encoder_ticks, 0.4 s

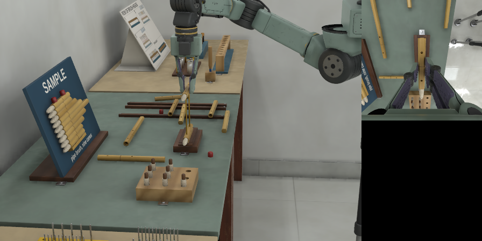R joints 35 109 -75 100 -68 101 159, 678 149 999, 0 0 -100, -100 0 0, 15. Torso joints 618. Base. Camera 453 1819 1460, 14 -94 -32, -99 -14 -2
2452,3291,1197,3182,1273,3193,3855,15,618,0,0,2048

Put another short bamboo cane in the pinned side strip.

2457,3271,1173,3208,1251,3166,3861,0,618,0,0,2048
